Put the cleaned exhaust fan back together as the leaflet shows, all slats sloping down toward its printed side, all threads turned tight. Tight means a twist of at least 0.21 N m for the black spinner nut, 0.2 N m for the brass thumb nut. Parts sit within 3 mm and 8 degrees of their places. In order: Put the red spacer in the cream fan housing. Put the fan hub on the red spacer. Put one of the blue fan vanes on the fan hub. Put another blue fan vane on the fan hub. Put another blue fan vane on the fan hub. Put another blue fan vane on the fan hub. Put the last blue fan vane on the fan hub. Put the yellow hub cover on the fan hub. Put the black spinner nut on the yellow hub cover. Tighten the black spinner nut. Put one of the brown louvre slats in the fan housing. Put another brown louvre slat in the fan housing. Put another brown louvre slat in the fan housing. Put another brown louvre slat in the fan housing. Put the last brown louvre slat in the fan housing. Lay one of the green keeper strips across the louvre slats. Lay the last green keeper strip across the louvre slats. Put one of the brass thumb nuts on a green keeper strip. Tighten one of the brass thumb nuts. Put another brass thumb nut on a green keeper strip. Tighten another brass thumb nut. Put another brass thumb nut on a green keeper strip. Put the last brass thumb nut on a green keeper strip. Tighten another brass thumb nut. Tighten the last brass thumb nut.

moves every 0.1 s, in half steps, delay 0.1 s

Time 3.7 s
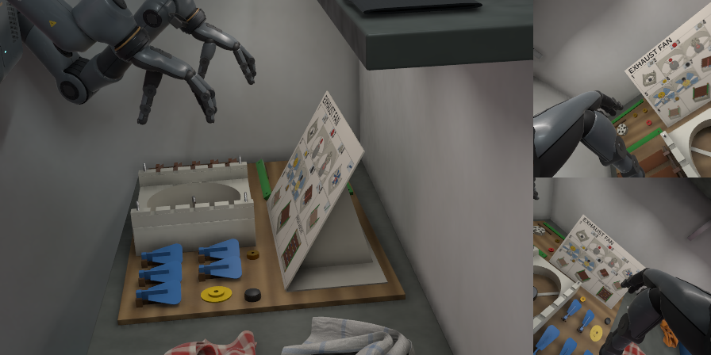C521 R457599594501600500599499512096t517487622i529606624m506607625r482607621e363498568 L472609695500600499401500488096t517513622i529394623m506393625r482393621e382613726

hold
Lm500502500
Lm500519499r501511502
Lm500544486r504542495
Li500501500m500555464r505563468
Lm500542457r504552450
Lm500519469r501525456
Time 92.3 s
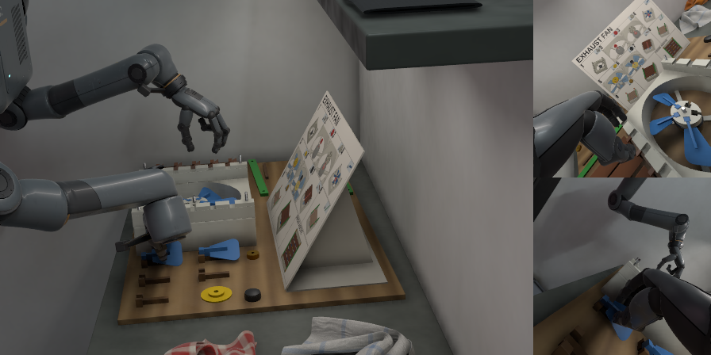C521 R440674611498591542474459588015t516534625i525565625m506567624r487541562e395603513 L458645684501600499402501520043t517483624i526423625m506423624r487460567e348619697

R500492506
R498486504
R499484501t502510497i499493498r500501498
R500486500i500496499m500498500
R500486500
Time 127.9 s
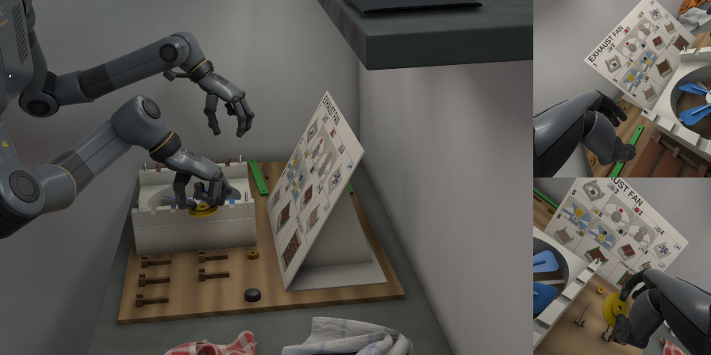C521 R464650607500600499600500502012t517526608i525564609m506544564r487542557e400609524 L472641700503600500406503533043t517483624i526423625m506423624r487460567e362615708

R479496614500480500500e537516580
R479498614500474500500e535508577
R479506611500472500500e531502572
R481526604501474499500e522500566
R484544590503478500500e514502557
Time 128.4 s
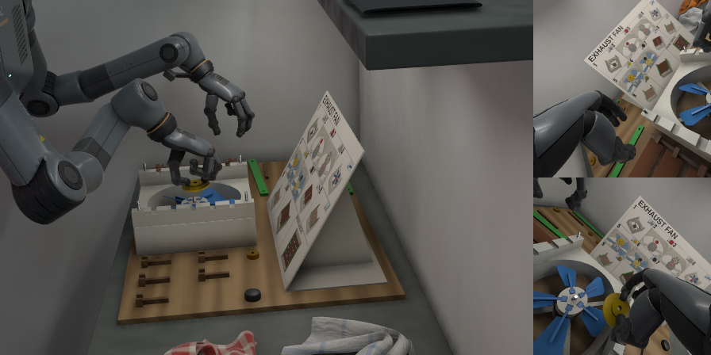C521 R458650639500600498598500519012t517526608i525564609m506544564r487542557e410613547 L472641700503600500406503533043t517483624i526423625m506423624r487460567e362615708

R488548565503482500500
R491540538503488500500
R496522517
R500508503
R499502499500500500500
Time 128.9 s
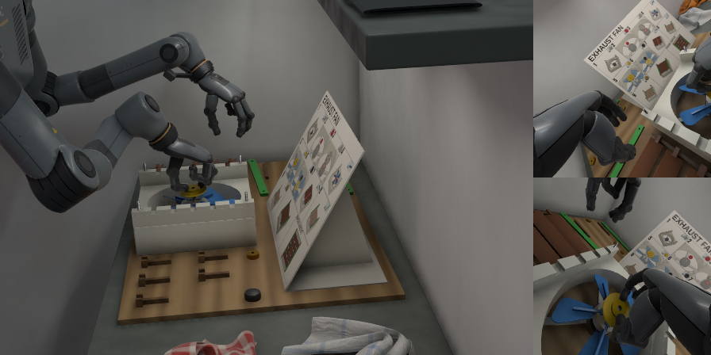C521 R455660654500600499595500533012t517526608i525564609m506544564r487542557e412614557 L472641700503600500406503533043t517483624i526423625m506423624r487460567e362615708

hold
R500500500
hold
hold
hold
R501510499
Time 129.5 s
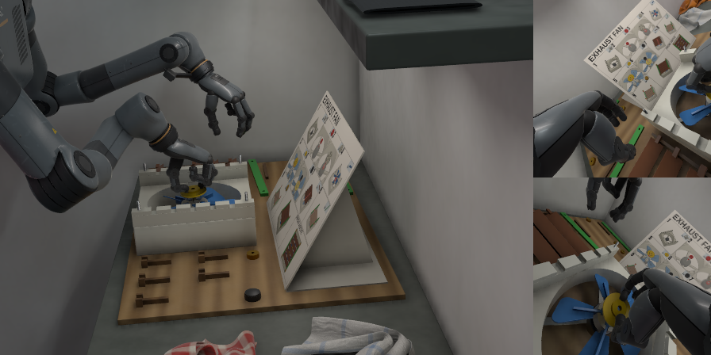C521 R455660654500600499595500533012t517526608i525564609m506544564r487542557e412614557 L472641700503600500406503533043t517483624i526423625m506423624r487460567e362615708

R503522497
R502528496501500499500
R500526497
R501524499
hold
